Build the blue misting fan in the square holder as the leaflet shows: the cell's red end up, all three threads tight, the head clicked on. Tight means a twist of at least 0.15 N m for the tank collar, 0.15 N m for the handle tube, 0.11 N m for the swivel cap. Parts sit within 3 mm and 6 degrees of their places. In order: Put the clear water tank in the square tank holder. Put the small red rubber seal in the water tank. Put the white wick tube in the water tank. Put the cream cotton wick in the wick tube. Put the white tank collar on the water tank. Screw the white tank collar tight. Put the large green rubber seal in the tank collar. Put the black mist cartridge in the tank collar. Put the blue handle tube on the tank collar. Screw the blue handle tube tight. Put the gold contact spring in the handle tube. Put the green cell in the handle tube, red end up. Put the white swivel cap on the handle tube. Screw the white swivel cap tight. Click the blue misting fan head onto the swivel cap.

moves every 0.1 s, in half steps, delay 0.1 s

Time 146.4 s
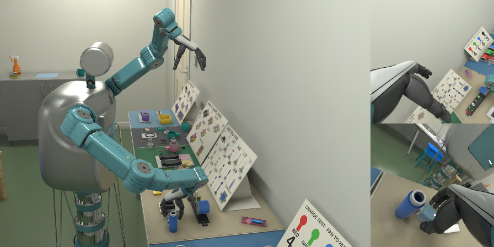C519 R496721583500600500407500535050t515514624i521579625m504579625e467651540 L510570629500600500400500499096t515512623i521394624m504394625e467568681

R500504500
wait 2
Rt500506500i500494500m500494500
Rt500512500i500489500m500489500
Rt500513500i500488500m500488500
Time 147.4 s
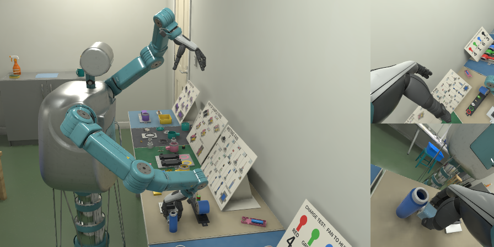C519 R496722584500600500407500535030t515523625i521568626m504568626e467652540 L510570629500600500400500499096t515512623i521394624m504394625e467568681

Rt502523493i499486496m501492497
Ri499486496
Rt502522494i499484496m500491498
hold
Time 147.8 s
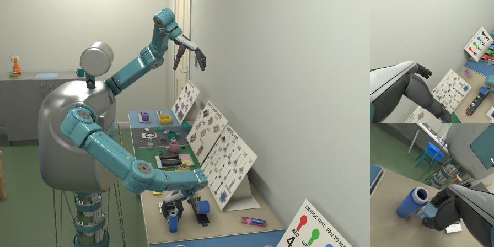C519 R496722583500600500407500536029t515525624i521568625m504569625e467652540 L510570629500600500400500499096t515512623i521394624m504394625e467568681

Rm500491497
hold
hold
R498494501500502500500
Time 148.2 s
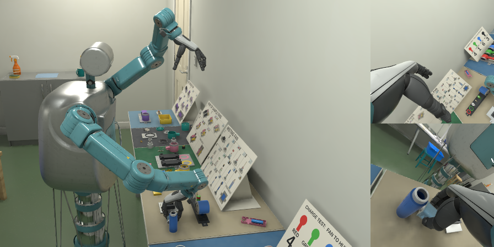C519 R496722583500600500407500536028t515524624i520568625m504568625e467652540 L510570629500600500400500499096t515512623i521394624m504394625e467568681

R496488502500506500500
R496490502500514500500
R495496503500522500500
R493498503500532500500
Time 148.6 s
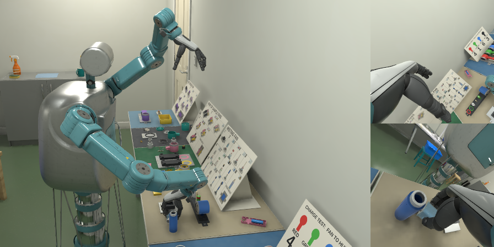C519 R495721584500600500409500542028t515524624i520568625m504568625e466652537 L510570629500600500400500499096t515512623i521394624m504394625e467568681

R493500503500536500500
R492500502500538500500
R493500503500538500500
R491500504500538500500
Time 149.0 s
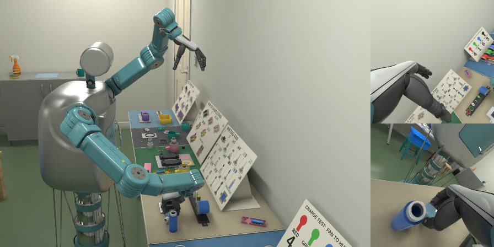C519 R494721584500600499423501564028t515524624i520568625m504568625e461653531 L510570629500600500400500499096t515512623i521394624m504394625e467568681

R491500504502538499500
R490500502502538499500
R492500502500538500500
R493500503500538500500
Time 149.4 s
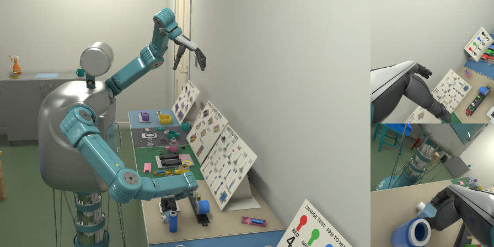C519 R492721585500600499444501583028t515524624i520568625m504568625e455654524 L510570629500600500400500499096t515512623i521394624m504394625e467568681

R493500503500536500500e478496471
R493502503502532499500
R495504503502526499500
R496508502500516500500
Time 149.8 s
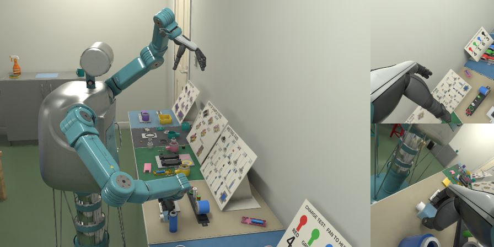C519 R490721586500600500466500594028t515524624i520568625m504568625e451654519 L510570629500600500400500499096t515512623i521394624m504394625e467568681

R496510502
R496508502501502502500
hold
hold
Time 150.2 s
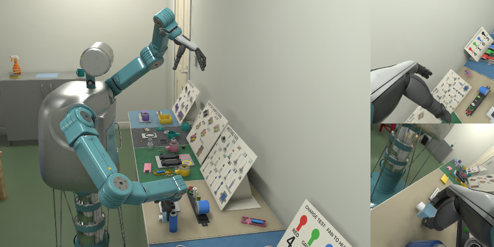C519 R490722586500600500471500596028t515524624i520568625m504568625e450654519 L510570629500600500400500499096t515512623i521394624m504394625e467568681

Rt501518495i500489497m500494498
Rt500506499i500496499m500498499
Rt500499500i500501500m500501500
Rt500499500i500501500m500501500
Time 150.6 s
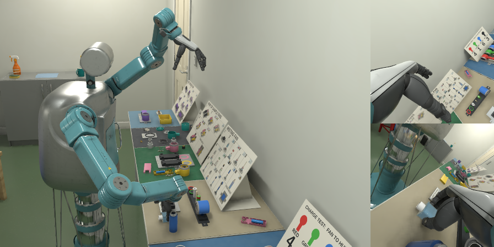C519 R490722586499600500471500596030t515523624i521569625m504568625e450655519 L510570629500600500400500499096t515512623i521394624m504394625e467568681

Rt500498500i500502500m500502500
Rt500498500i500502500m500502500
Rt500495500i500506500m500506500
hold
Rt500497500
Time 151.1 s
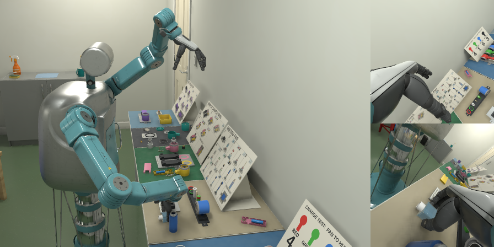C519 R490722586499600500471500596039t515519624i521573626m504573625e450655519 L510570629500600500400500499096t515512623i521394624m504394625e467568681

hold
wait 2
R500502500499500498500
R499502498501500493500
R497502499503500488500
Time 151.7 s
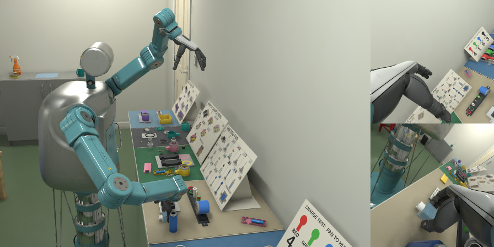C519 R490723586501600500471500596043t515518624i521576626m504575625e449655518 L510570629500600500400500499096t515512623i521394624m504394625e467568681

R495500498507500481500
R490502498509500476500
R489502496508500470500
R489502496511500466500
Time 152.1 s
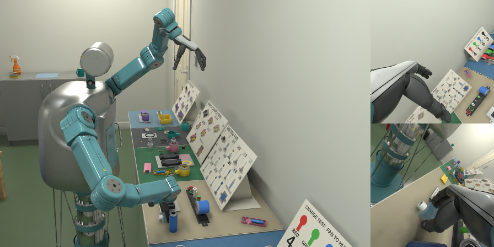C519 R489723586518598505471501596043t515518624i521576626m504575625e443654513 L510570629500600500400500499096t515512623i521394624m504394625e467568681

R489502496512500464500
R489504496512500464500
R490504498512498464500
R490504498511500462500
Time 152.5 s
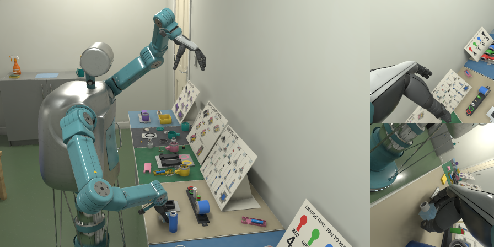C519 R488723586543589513471500596043t515518624i521576626m504575625e433653507 L510570629500600500400500499096t515512623i521394624m504394625e467568681

R489504496513500461500
R489504496512500464500
R492506497509500467500
R491504500509498472500
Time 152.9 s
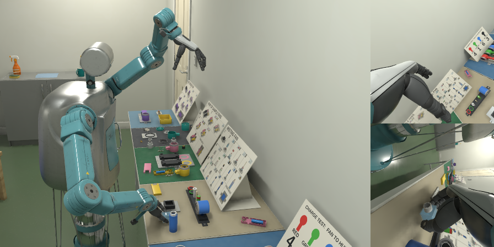C519 R487723585565574519472500596043t515518624i521576626m504575625e425653504 L510570629500600500400500499096t515512623i521394624m504394625e467568681

R493502499508498479500
R497502499506500484500
hold
R499502498501500497500e490506502
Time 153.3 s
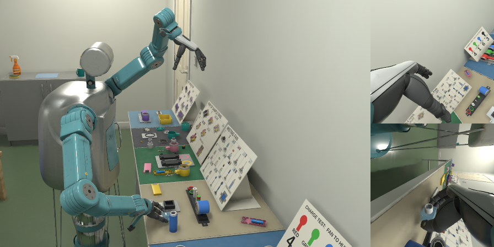C519 R486723585573565522471500596043t515518624i521576626m504575625e424652503 L510570629500600500400500499096t515512623i521394624m504394625e467568681

Re490506502
hold
hold
hold
Rt500507500i500494500m500494500
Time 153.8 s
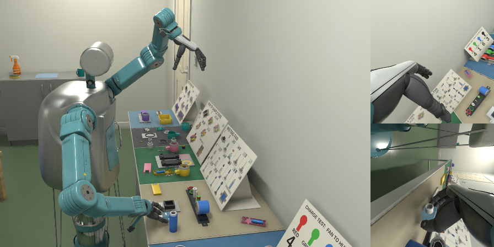C519 R486723585573564522471500596043t515518624i521576626m504575625e423652504 L510570629500600500400500499096t515512623i521394624m504394625e467568681

R500502500t500513500i500488500m500488500
Rt500513500i500487500m500488500
Rt500503499i500498499m501499499
Rt501511497i500495498m501499498
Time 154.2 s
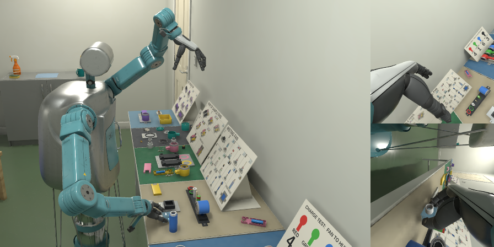C519 R486724585573564522471500596030t515523625i521568626m503568627e423653504 L510570629500600500400500499096t515512623i521394624m504394625e467568681

Rt502521494i500490496m501496497
R500500500t503524493i500486496m500493498
Rm500493498
Rt503523493i499484496m500491498
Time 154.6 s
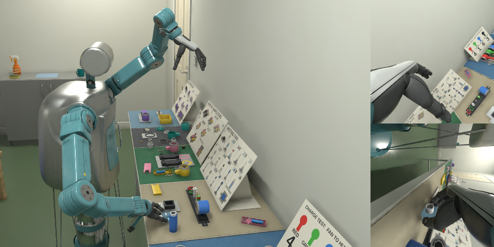C519 R486724585573565522471500596029t515525624i521569625m504569625e423653504 L510570629500600500400500499096t515512623i521394624m504394625e467568681

R500492500m500491497
R500480500
R501468502501502502500
R501464506503506505500
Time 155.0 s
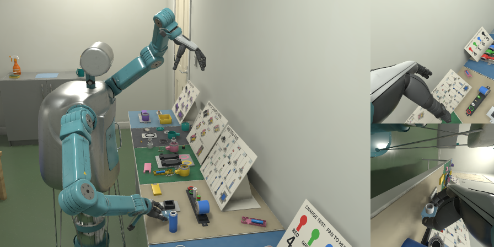C519 R486720585573565522471499596028t515525624i520568626m504568625e423651502 L510570629500600500400500499096t515512623i521394624m504394625e467568681

R502468510506512513500
R503478512512518521500
R506486513515522524500
R505488515516524525500
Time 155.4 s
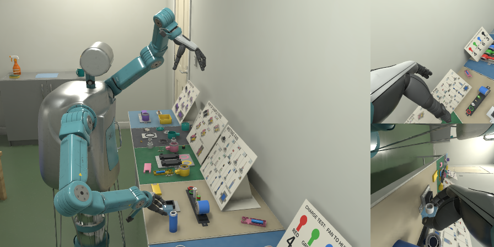C519 R487715587566572519483489598028t515525624i520568626m504568625e419654504 L510570629500600500400500499096t515512623i521394624m504394625e467568681

R506490517517524527500
R505492515517526527500
R507492514517526527500
R505490515516524525500
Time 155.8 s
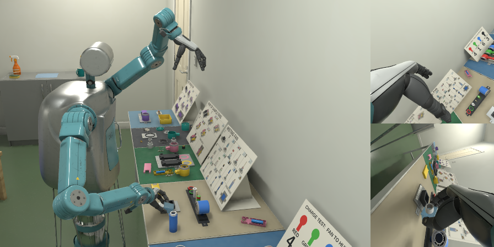C519 R487714590556581518502478597028t515525624i520568626m504568625e416659506 L510570629500600500400500499096t515512623i521394624m504394625e467568681

R505490515515524526500
R505492515515524528500
R507492514517524527500
R507492514516524525500
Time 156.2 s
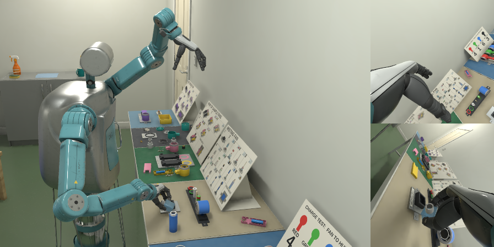C519 R488712594540589520527468591028t515525624i520568626m504568625e414666512 L510570629500600500400500499096t515512623i521394624m504394625e467568681

R507492514516524525500
R507492514515524528500
R506492513515526528500
R504492514516526525500
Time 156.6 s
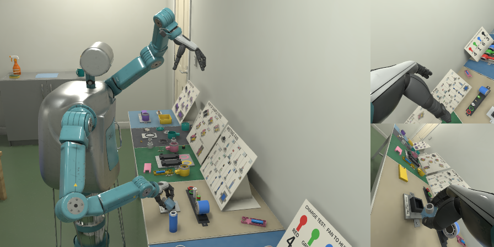C519 R489710597526594524549466580028t515525624i520568626m504568625e412671518 L510570629500600500400500499096t515512623i521394624m504394625e467568681

R505494515516524525500
R507494514515524526500
R507492514515524528500
R504492514517524527500
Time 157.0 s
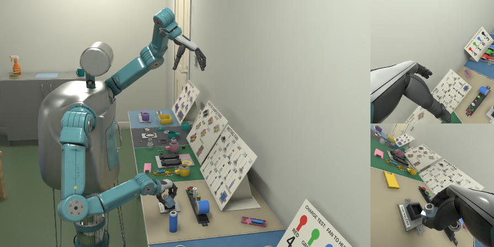C519 R489709600512594532569469566028t515525624i520568626m504568625e411676525 L510570629500600500400500499096t515512623i521394624m504394625e467568681

R506494513516524525500
R506496513515524526500e494522538
R506494513515524526500e495522537
R504494514517524527500
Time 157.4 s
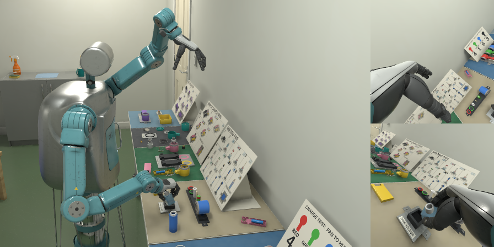C519 R490708603501591542584477549028t515525624i520568626m504568625e410681532 L510570629500600500400500499096t515512623i521394624m504394625e467568681

R504494514517524527500
R505494511515524526500
R503494512515524526500
R504494514515524526500t501524493m500493498
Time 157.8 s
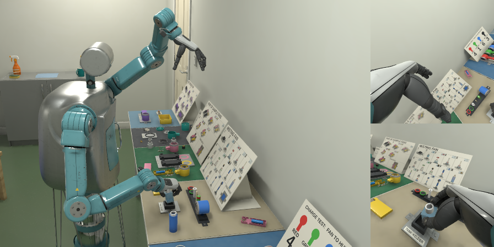C519 R491706606491584553595490531028t515525624i520568626m504568625e410684539 L510570629500600500400500499096t515512623i521394624m504394625e467568681

R503498512512520521500
R504502509509514515500
R503510507506508508500
R502518504
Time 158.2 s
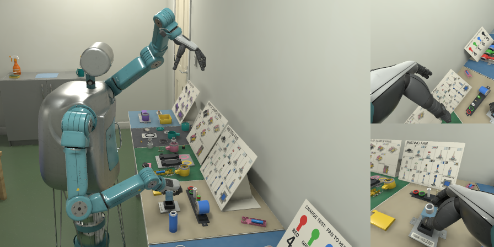C519 R491707609488579560598500520028t515525624i520568626m503569625e410685543 L510570629500600500400500499096t515512623i521394624m504394625e467568681

R499520503
R498510501500500500500
R500502500
hold
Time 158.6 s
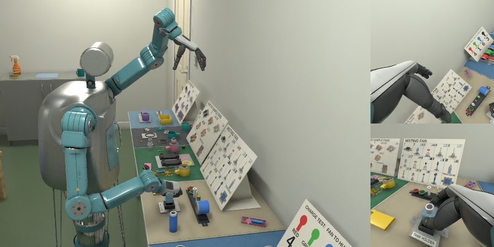C519 R491709609488579561598500520028t514525624i520568626m503569625e409686544 L510570629500600500400500499096t515512623i521394624m504394625e467568681

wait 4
R501502502497500504500
R503504507491498509500
R505506511488496512500
R505506511483498517500
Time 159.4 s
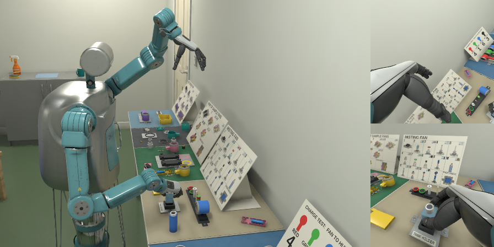C519 R492710610483581556598506521028t514525624i520568626m503569625e413686545 L510570629500600500400500499096t515512623i521394624m504394625e467568681

R508504512475500518500
R507502510478500515500
R504504505
R501504502
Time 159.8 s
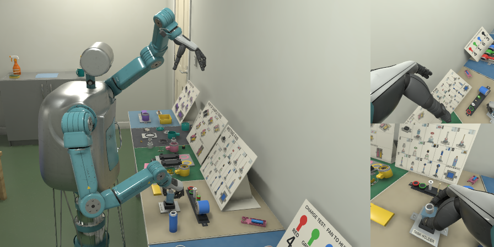C519 R493711611475585546596518519028t514525624i520568626m503569625e421686549 L510570629500600500400500499096t515512623i521394624m504394625e467568681

R503502505
R503502507503500496500
R501502502508500494500
R497504493515500491500
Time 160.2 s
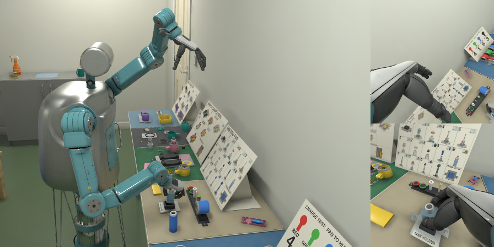C519 R493711612476585548597516520028t514525624i520568626m503569625e420686549 L510570629500600500400500499096t515512623i521394624m504394625e467568681

R495506489520500486500
R493508490522500485500
R494508492522500485500
R495510494519500489500
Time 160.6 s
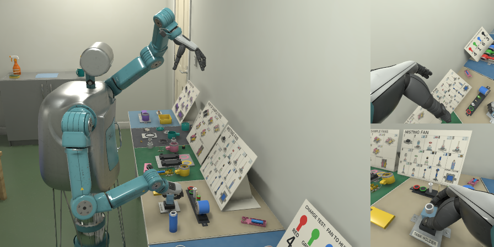C519 R492712610484579560598503521028t515525624i520568626m503568625e411686545 L510570629500600500400500499096t515512623i521394624m504394625e467568681

R497510495
R498512496
R499512498
R499512498
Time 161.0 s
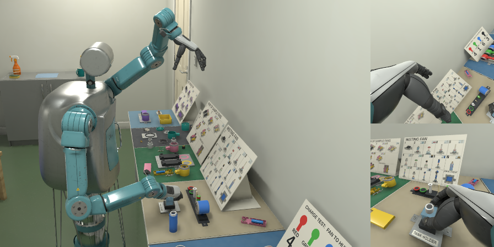C519 R492715610486576563598500521028t515525624i520568626m503569625e409685543 L510570629500600500400500499096t515512623i521394624m504394625e467568681

R499510498
hold
hold
hold
Rt501513497i500491498m500496499
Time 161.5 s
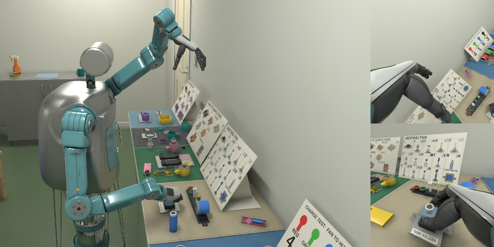C519 R492716609486576563598500521028t515525624i520568626m503569625e409685543 L510570629500600500400500499096t515512623i521394624m504394625e467568681

Rt500501500i500499500m500499500
Rt500499500i500501500m500501500
Rt500499500i500502500m500502500
Rt500499500i500502500m500502500
Rt500498500i500503500m500503500
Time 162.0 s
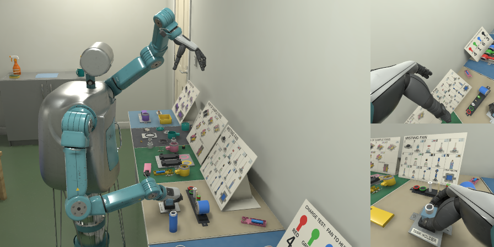C519 R491716609486576563598500521033t514523625i520571626m503571626e409685543 L510570629500600500400500499096t515512623i521394624m504394625e467568681

Rt500493500i500506500m500506500
Rt501494500
Rt501496500m501503500
hold
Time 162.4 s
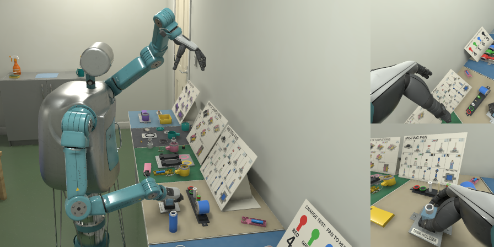C519 R491716609486576563598500522044t515517625i521576626m503576626e409685543 L510570629500600500400500499096t515512623i521394624m504394625e467568681

hold
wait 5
R500494500
R500484500
R500472500497500499500
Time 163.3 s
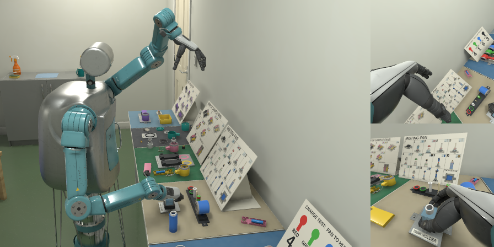C519 R491714609486576563598500522045t515517625i521577626m504576626e409685543 L510570629500600500400500499096t515512623i521394624m504394625e467568681

R500460500495500498500
R499458503487500495500
R500470504475500494500
R499482507468500493500
